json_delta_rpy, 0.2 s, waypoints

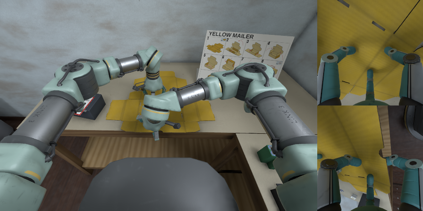R 432 27 14, 35 9 -93, -65 73 -18, 47, tips 0 -30 132, 29 17 134, -26 15 133. L 594 26 18, 0 -1 -100, 51 86 0, 77, tips 0 46 147, 41 -23 146, -40 -23 147. Base. Head 0 48. Camera 101 1 518, 67 0 -74, 0 -100 0

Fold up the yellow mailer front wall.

{"right": {"position": {"x": 3.9, "y": -2.7, "z": 3.8}, "rotation": {"roll": 0.0, "pitch": 0.1, "yaw": 0.5}, "grip": 0.22, "thumb": {"thumb_x": 0.0, "thumb_y": -1.0, "thumb_z": 0.1}, "index": {"index_x": -6.0, "index_y": -6.0, "index_z": -4.0}, "middle": {"middle_x": -0.1, "middle_y": 0.1, "middle_z": -0.1}}, "left": {"position": {"x": -0.9, "y": 1.2, "z": -15.4}, "rotation": {"roll": 0.3, "pitch": 0.0, "yaw": 0.0}, "grip": 0.57, "thumb": {"thumb_x": 0.0, "thumb_y": 2.0, "thumb_z": 0.0}, "index": {"index_x": -1.0, "index_y": -3.0, "index_z": 2.0}, "middle": {"middle_x": -4.1, "middle_y": -2.1, "middle_z": 1.4}}, "base": {"forward": 0.0, "left": 0.1, "turn_left": 0.0}, "head": {"pan": -0.1, "tilt": 0.0}}
